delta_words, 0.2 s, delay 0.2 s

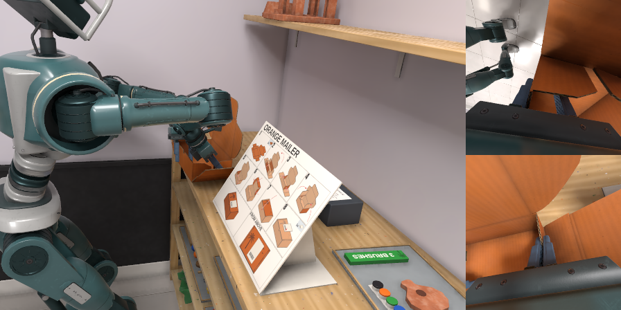R -8 539 1234, 57 79 23, 38 0 -93, 3. L -143 570 1359, 7 95 -30, 91 6 40, 42. Base. Camera 1408, 3 37 93, 100 -8 0

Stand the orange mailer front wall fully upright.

R right 9 down 20 away 2 tipaway 3 cw 1 tipright 8 open 2 L left 1 down 13 tipnear 1 tipleft 2 close 2 B500500500
